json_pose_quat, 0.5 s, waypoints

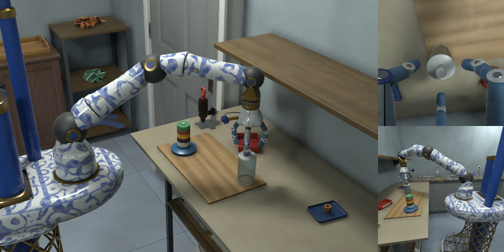R 610 -228 159, 0 0 -100, 62 79 0, 78, tips 0 -47 146, 41 24 147, -41 24 146. Base. Camera -144 -1365 982, 37 79 -48, 91 -42 0
{"arm": {"position": [0.610, -0.228, 0.159], "rotation": [0.001, -0.328, -0.945, 0.001], "gripper": 0.078, "thumb": [0.000, -0.047, 0.146], "index": [0.041, 0.024, 0.147], "middle": [-0.041, 0.024, 0.146]}, "base": [0.000, 0.000, 0.000]}

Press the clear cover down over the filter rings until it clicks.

{"arm": {"position": [0.611, -0.227, 0.130], "rotation": [-0.001, -0.328, -0.945, 0.002], "middle": [-0.040, 0.023, 0.146]}}
